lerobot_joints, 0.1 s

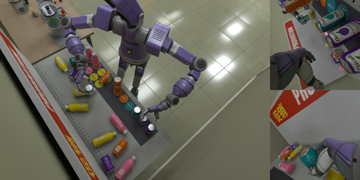R joints 45 71 -61 127 14 -28 125, 437 -132 137, 25 80 -54, 95 -30 -1, 51, tips 14 12 124, 21 79 125, 4 78 125, -12 75 121. L joints -10 80 0 109 29 14 -41, 494 357 191, 98 14 -15, -14 99 -3, 77, tips 15 -1 124, 21 -93 125, 4 -93 125, -12 -93 122. Torso joints 529. Base. Camera 785 315 1214, -41 -12 -90, -42 91 7
{"right_j1.pos": 45.3, "right_j2.pos": 70.7, "right_j3.pos": -61.0, "right_j4.pos": 127.3, "right_j5.pos": 13.8, "right_j6.pos": -28.4, "right_j7.pos": 125.5, "right_grip.pos": 53, "right_thumb_x.pos": 14.4, "right_thumb_y.pos": 12.5, "right_thumb_z.pos": 124.4, "right_index_x.pos": 21.0, "right_index_y.pos": 79.1, "right_index_z.pos": 125.3, "right_middle_x.pos": 4.0, "right_middle_y.pos": 78.4, "right_middle_z.pos": 125.5, "right_ring_x.pos": -12.4, "right_ring_y.pos": 74.9, "right_ring_z.pos": 121.5, "left_j1.pos": -10.3, "left_j2.pos": 79.7, "left_j3.pos": -0.2, "left_j4.pos": 109.0, "left_j5.pos": 29.0, "left_j6.pos": 13.8, "left_j7.pos": -40.8, "left_grip.pos": 80, "left_thumb_x.pos": 15.0, "left_thumb_y.pos": -0.9, "left_thumb_z.pos": 124.2, "left_index_x.pos": 20.8, "left_index_y.pos": -92.8, "left_index_z.pos": 125.3, "left_middle_x.pos": 3.6, "left_middle_y.pos": -93.1, "left_middle_z.pos": 125.2, "left_ring_x.pos": -12.3, "left_ring_y.pos": -93.0, "left_ring_z.pos": 121.6, "t1.pos": 528.9, "forward.pos": 0.0, "left.pos": 0.0, "turn_left.pos": 0.0}

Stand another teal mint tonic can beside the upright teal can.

{"right_j1.pos": 44.0, "right_j2.pos": 66.2, "right_j3.pos": -61.4, "right_j4.pos": 123.2, "right_j5.pos": 11.4, "right_j6.pos": -18.7, "right_j7.pos": 123.5, "right_grip.pos": 38, "right_thumb_x.pos": 16.6, "right_thumb_y.pos": 42.9, "right_thumb_z.pos": 117.9, "right_index_x.pos": 20.9, "right_index_y.pos": 62.4, "right_index_z.pos": 122.4, "right_middle_x.pos": 3.7, "right_middle_y.pos": 69.0, "right_middle_z.pos": 123.1, "right_ring_x.pos": -12.8, "right_ring_y.pos": 72.4, "right_ring_z.pos": 120.6, "left_j1.pos": -10.2, "left_j2.pos": 79.7, "left_j3.pos": -0.3, "left_j4.pos": 109.0, "left_j5.pos": 29.0, "left_j6.pos": 13.9, "left_j7.pos": -40.8, "left_grip.pos": 80, "left_thumb_x.pos": 15.1, "left_thumb_y.pos": -1.2, "left_thumb_z.pos": 124.3, "left_index_x.pos": 20.8, "left_index_y.pos": -92.9, "left_index_z.pos": 125.3, "left_middle_x.pos": 3.7, "left_middle_y.pos": -93.1, "left_middle_z.pos": 125.3, "left_ring_x.pos": -12.2, "left_ring_y.pos": -93.2, "left_ring_z.pos": 121.6, "t1.pos": 529.0, "forward.pos": 0.1, "left.pos": 0.2, "turn_left.pos": 0.0}
